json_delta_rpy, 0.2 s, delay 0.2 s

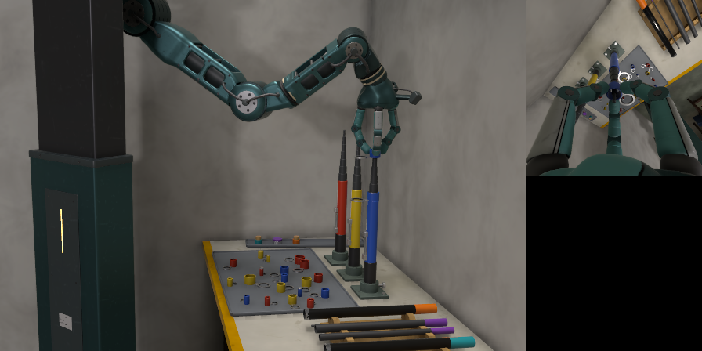R 310 -516 349, 0 0 -100, -88 48 0, 21, tips 0 -18 152, 16 9 151, -17 10 152. Base. Camera -1062 -1232 548, 79 59 -17, 61 -80 1

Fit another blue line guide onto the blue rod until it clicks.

{"arm": {"position": {"x": -1.3, "y": -0.5, "z": -13.1}, "rotation": {"roll": 2.6, "pitch": -4.9, "yaw": -0.1}, "grip": 0.12, "middle": {"middle_x": -0.4, "middle_y": 0.2, "middle_z": 1.1}}}
